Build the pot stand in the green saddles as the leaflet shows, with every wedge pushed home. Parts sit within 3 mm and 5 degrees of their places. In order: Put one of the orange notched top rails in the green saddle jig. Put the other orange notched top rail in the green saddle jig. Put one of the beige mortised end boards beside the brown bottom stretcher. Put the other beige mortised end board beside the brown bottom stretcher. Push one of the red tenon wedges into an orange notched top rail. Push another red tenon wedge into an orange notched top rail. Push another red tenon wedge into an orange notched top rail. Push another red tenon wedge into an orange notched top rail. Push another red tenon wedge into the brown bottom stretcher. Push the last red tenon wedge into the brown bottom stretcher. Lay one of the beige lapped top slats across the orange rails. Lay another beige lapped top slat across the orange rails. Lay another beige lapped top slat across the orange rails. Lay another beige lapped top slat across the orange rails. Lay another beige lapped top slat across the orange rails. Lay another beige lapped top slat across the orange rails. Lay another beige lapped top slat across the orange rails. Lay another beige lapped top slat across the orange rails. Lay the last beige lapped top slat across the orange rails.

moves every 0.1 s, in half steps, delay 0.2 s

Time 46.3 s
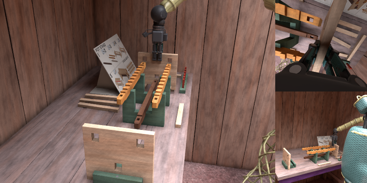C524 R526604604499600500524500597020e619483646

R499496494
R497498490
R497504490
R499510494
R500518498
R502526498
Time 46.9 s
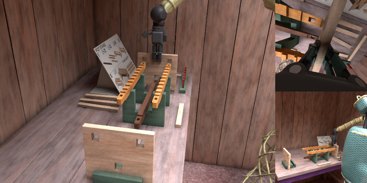C524 R525605603499600500524500597020e617483645

R502522498
R500512498
R500502498
R502500498
hold
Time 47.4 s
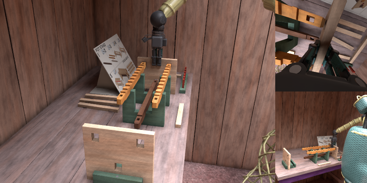C524 R525611603499600500524500597020e614484644

hold
R500496498
hold
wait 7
R502498498500500500510
R502498498500500500509
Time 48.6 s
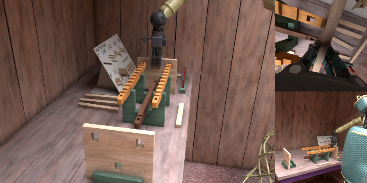C524 R525611603499600500524500597020e614484644

hold
hold
R500500500
hold
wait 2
R500498498500500500471
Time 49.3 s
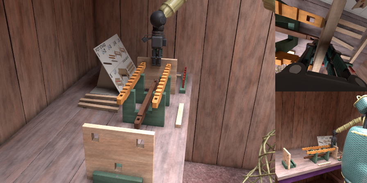C524 R525611603499600500524500597029e614484644

hold
hold
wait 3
R499500494
R499500490
R499500486
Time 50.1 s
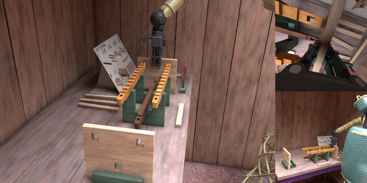C524 R525611603499600500524501597020e614484644

R496500480
R495500474
R493500471
R493500467e485504493
R490500465e485502491
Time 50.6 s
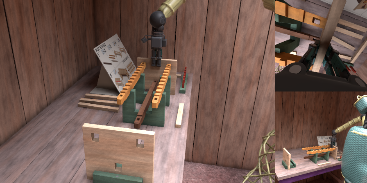C524 R524611599499600501524499597020e611482641

R493500469e485498489
R493500475e489500493
R496500480e496502500
R497500486e498504502
R497500488e500504502
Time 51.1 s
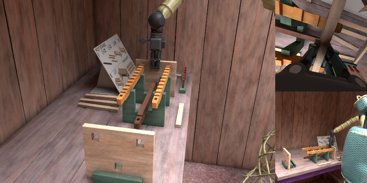C524 R522611591500600501524499597020e605480637

R499500488e500502500
R499500490e502502504
R499500492e500504504
Re503504506
hold
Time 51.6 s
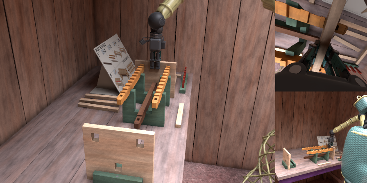C524 R522611588499600501524499597020e604480636

hold
hold
R500496498
R500494498
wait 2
R502498498
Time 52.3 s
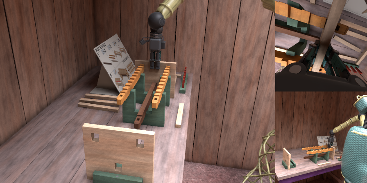C524 R521610588499600500524500597020e605481637

hold
hold
hold
R500498500500500500523
hold
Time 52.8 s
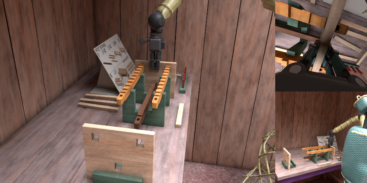C524 R521611588499600500524501597020e604481636

hold
hold
R502498498
R502478498
R500450498
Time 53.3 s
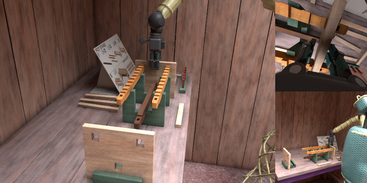C524 R521610588499600500524501597043e605480637

R499432492500496500500e529480505
R496426480500490500500e524480504
R490436461500480500500
R484450439500468500500
R480462426500462498500e471486471
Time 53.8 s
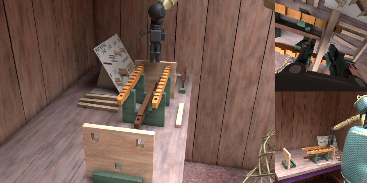C524 R521596585499600499519501598043e610475636

R482470421500460498500e465492469
R482478423500460500500e463494468
R480482424500458500500e460494464
R480486424500460500500e458498464
R480486424498460500500
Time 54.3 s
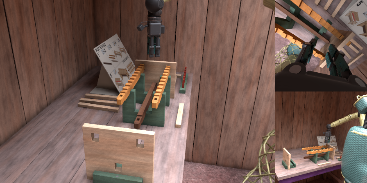C524 R517587568499600500486500599043e602472629

R482488423498460500500
R482488423498460500500
R482492423500460500500e458504460
R482492423500460500500e458508462
R482494423500458500500e458508460
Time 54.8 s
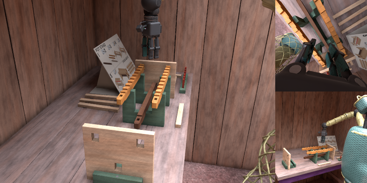C524 R512584547500600499450500587043e591471618

R480492422498458500500e459506456
R480494424498460500500e461508456
R482494423500460500500e461510456
R482494423500460500500e461510454
R482494423498460500500e461512454
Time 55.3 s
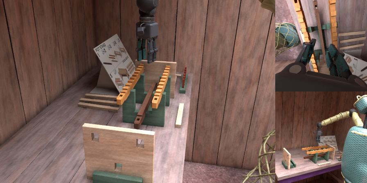C524 R506582524500600500419500558043e577473603

R482496423498460500500e463512454
R482496423500460502500e465514451
R480496424500460502500
R482496423498458500500
R482496423498460500500
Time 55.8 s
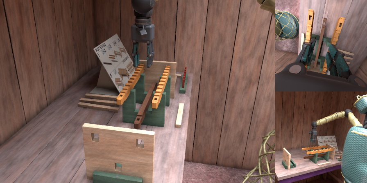C524 R502581506500600500404500528043e569476592

R482498423500460500500e466520447
R480498424500460502500e466524447
R480500424498460502500
R482500423498458500500
R482500423500458500500
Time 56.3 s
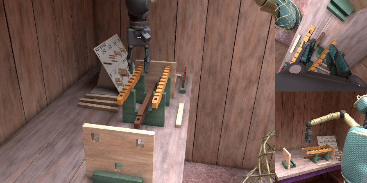C524 R496580485500600501401500490043e560481578

R482502421500460502500e474526440
R482502423500460502500e474530444
R482504425498460500500
R482504423498460500500
R482508423500460502500
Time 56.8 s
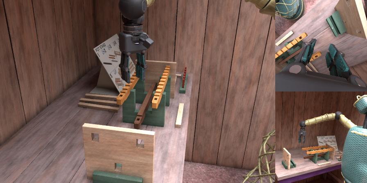C524 R491580462500600500414500449043e551489558

R482508421500460502500e483532435
R482510423498460500500e484538437
R480514426498460500500e485540435
R482518425498460502500e489536433
R484522423500460502500e491542429
